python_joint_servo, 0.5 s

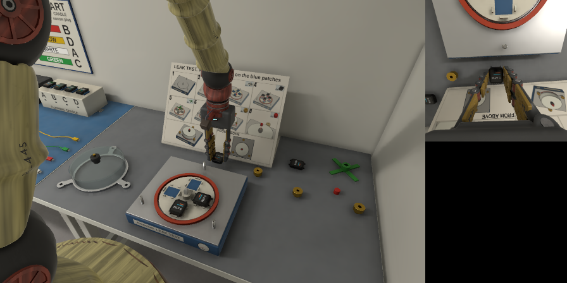R joints -11 26 34 85 0 34 0, 604 116 839, 0 0 -100, -20 98 0, 36. Torso joints 234. Base. Camera 66 -241 1393, 65 45 -61, 56 -83 -3
arm.servo_j([-0.197, 0.459, 0.599, 1.488, 0.002, 0.592, -0.008])
arm.gripper.move(0.036)
torso.move(0.234)
base.move(0.000, 0.000, 0.000)

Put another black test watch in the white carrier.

arm.servo_j([-0.199, 0.384, 0.581, 1.531, 0.002, 0.642, -0.005])
arm.gripper.move(0.000)
